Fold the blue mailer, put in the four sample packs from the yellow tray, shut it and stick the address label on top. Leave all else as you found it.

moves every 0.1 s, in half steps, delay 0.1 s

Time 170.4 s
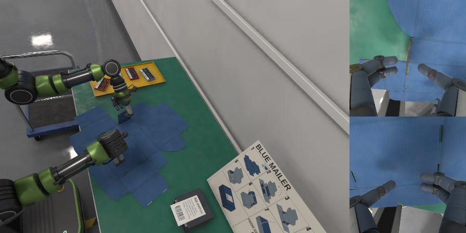C552 R468722360510599509567500426046t500468630i512531631m488531631e403674293 L471717416500600500567500426035t500527630i512474630m488475631e379671399

L499540496t500495500i500505500m500505500
L499528498t500495500i500505500m500505500
Lt500495500i500505500m500505500
Lt500495500i500505500m500505500
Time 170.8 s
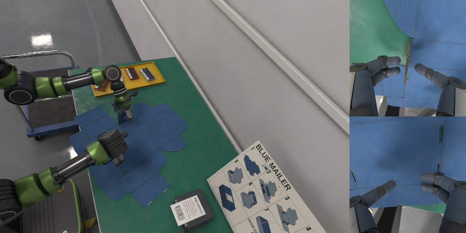C552 R468722360510599509567500426046t500468630i512531631m488531631e403674293 L471722415500600500567500426022t500520630i512481630m488481631e378671398

Lt500495500i500505500m500505500
Lt500495500i500505500m500505500
Lt500495500i500505500m500505500
Lt500495500i500505500m500505500
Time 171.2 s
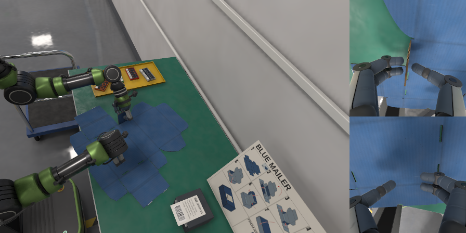C552 R468722360510599509567500426046t500468630i512531631m488531631e403674293 L471722415500600500567500426012t500515630i512486630m488486631e378671398

Lt500495500i500505500m500505500
Lt500495500i500505500m500505500
Lt500495500i500505500m500505500
L499500498t500495500i500505500m500505500
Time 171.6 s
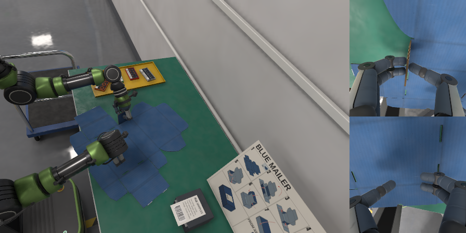C552 R468722360510599509567500426046t500468630i512531631m488531631e403674293 L471722415500600500567500426000t500509630i512492631m488492631e378671398

L499502498t500499499i500500499m500501499
L501502497500502500500t500494495i500504497m500504497
R503498498 L503502498500504500500t500488490i500508494m500509494
R523500492501506502500 L511500498500510500500t500485488i500512493m500512493
R546500483502510506500 L518500498500512500500t500486490
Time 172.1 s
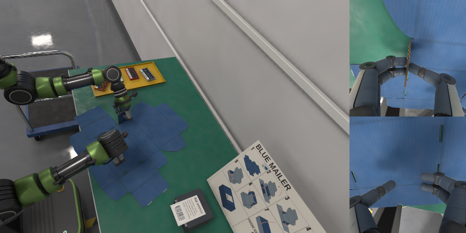C552 R468722360510599509567500426046t500468630i512531631m488531631e404674293 L472723415500600500566500425000t500507628i512492630m488492630e379671399

R566502477501516509500 L522498497500516500500t500487491
R576502473501516509500 L524498496500516500500
R577502472501518509500 L524498496500518500500
R576500473501518509500 L523498494500518500500
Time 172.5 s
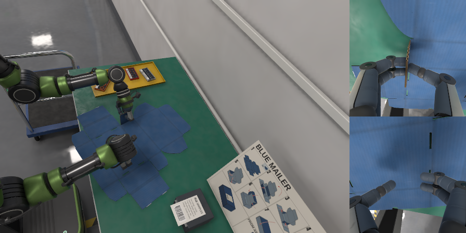C552 R479723357506599509561504421046t500468630i512531631m488531631e411673296 L475723415500600500560500420000t500507628i512492630m488493630e384669400

R576500473501518509500 L521498495500518500500
R576502473501518509500 L521498495500516500500
R576502473501518509500 L521498495500516500500
R576502473501518509500 L524498496500518500500
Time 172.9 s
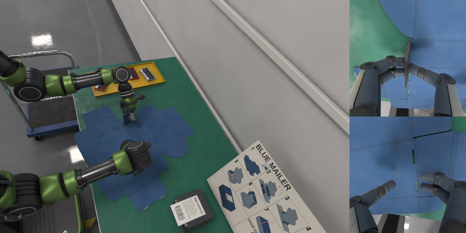C552 R493723352501599510551508414046t500468630i512531631m488531631e421670298 L479723414500600500551500414000t500507628i512492630m488493630e389667401

R576500473501518509500 L524498496500518500500
R576500473502516506500 L524498496500518500500
R576500473502518506500 L521498495500518500500
R571500473502516506500 L521498495499516498500
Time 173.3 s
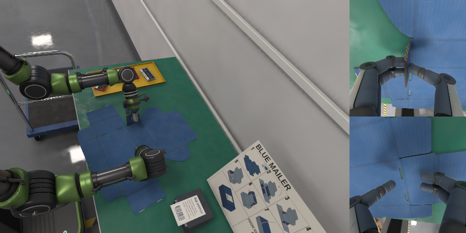C552 R504724348498599511543511410046t500468630i512531631m488531631e431666299 L483723414500600500543500410000t500507628i512492630m488494630e394664402

R550500481502512506500 L514498495499512498500
hold
R508498497
hold
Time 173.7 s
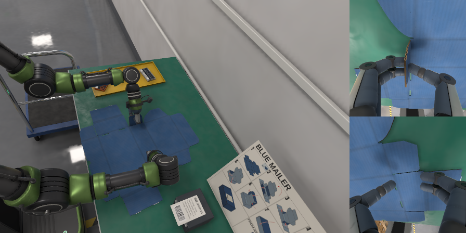C552 R512724345495599512537513408046t500468630i512531631m488531631e437663299 L486723413500600500537500407000t500507628i512492630m488494630e396663403

hold
hold
L498498501
hold
Lt500488492i500513492
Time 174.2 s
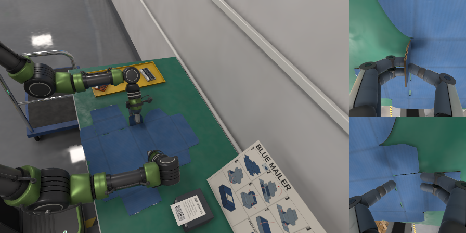C552 R512724345495599512537513408046t500468630i512531631m488531631e438663299 L486723413500600500537500407000t500507628i512492630m488494630e396663403

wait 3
R497498499 L498498501
hold
hold
R497498499 L497496499t500494496i500507496m500505497
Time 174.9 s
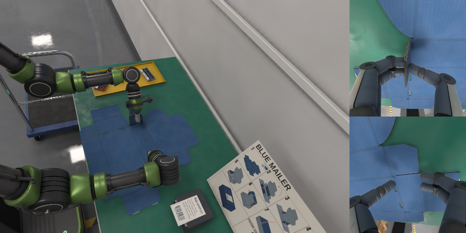C552 R512724345495599512537513408046t500468630i512531631m488531631e437663299 L486723413500600500537500407000t500507628i512492630m488494630e396663403

L497494499t500499500i500501500m500501500
L497490499t500501500i500499500m500499500
R497498499 L495484496t500502500i500497500m500497500
L487458480502498499500t500503499i500496499m500496499
L476436458502496496500t500508500i500492500m500491500
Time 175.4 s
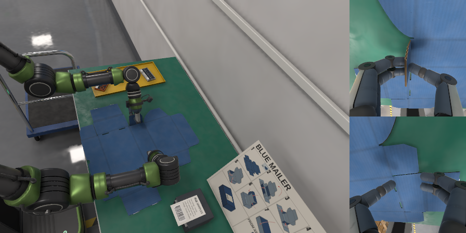C552 R511724345495599512537513408046t500468630i512531631m488531631e437663299 L485721413500600500537500407002t500509629i512489631m488491630e395663403

L458440424504492492500t500517500i500484500m500484500
L447464396505488489500t500519501i500482501m500483501
L444500378507488488500t500515501m500485500
L454528374505490487500m500491500
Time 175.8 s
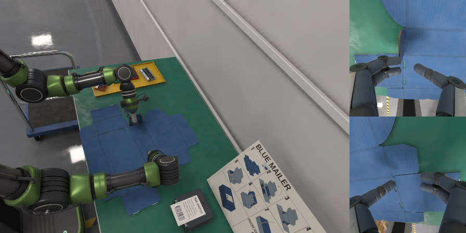C552 R511724345495599512537513408046t500468630i512531631m488531631e437663299 L478713399506600503543501410038t500528629i512472631m488474631e384669395

L470556378505494487500t500504500
L485570389504498488500
L493558422
hold
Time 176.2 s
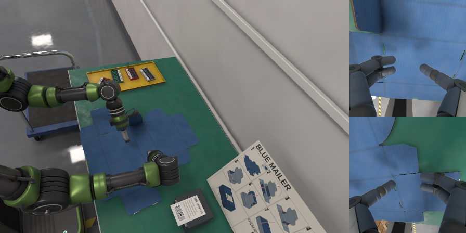C552 R511724345495599512537513408046t500468630i512531631m488531631e437663299 L475723381511599506545501411046t500532629i512469631m488469631e374672390

L497512485
hold
L497500499
hold
